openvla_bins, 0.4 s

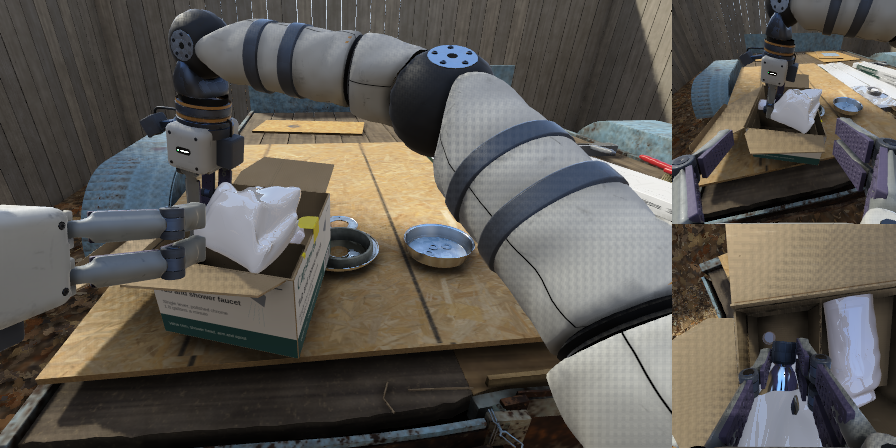R -184 -1 513, -16 85 50, 28 -45 85, 28. L -170 3 287, 10 -12 99, 99 5 -9, 110. Camera 486, 0 -89 -46

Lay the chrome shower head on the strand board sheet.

133 114 125 130 175 155 40 129 133 136 126 128 128 234
